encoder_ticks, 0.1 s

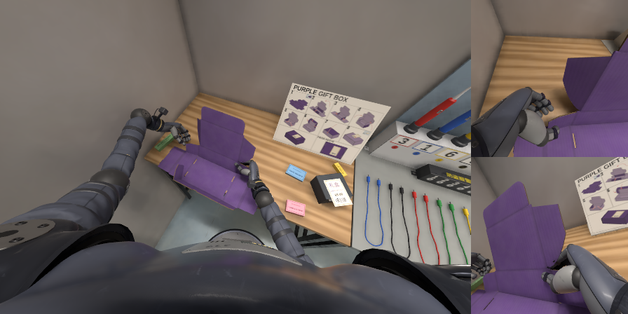R joints -10 0 -24 86 -21 0 83, 480 28 57, 43 80 -43, 90 -39 18, 0, tips 20 45 123, 21 57 127, 5 50 124, -12 50 119, -27 47 108. L joints 34 28 -12 53 64 -76 -4, 580 301 80, -37 -53 -76, -93 14 35, 31, tips 15 -25 124, 21 -70 125, 4 -71 125, -12 -71 122, -27 -74 109. Torso joints 827. Base. Head 5 59. Camera 119 6 723, 52 5 -86, 9 -100 0
1933,2046,1780,3024,1805,2051,2987,0,20,45,123,21,57,127,5,50,124,-12,50,119,-27,47,108,2435,2371,1910,2649,2779,1186,1998,31,15,-25,124,21,-70,125,4,-71,125,-12,-71,122,-27,-74,109,827,0,0,2048,2105,2717

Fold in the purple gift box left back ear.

1933,2042,1783,3019,1802,2055,2983,0,13,81,99,18,26,112,5,44,121,-12,50,119,-27,47,109,2404,2359,1910,2665,2770,1214,2003,31,15,-23,124,21,-69,125,4,-70,126,-12,-71,122,-27,-73,109,827,0,0,2048,2105,2717
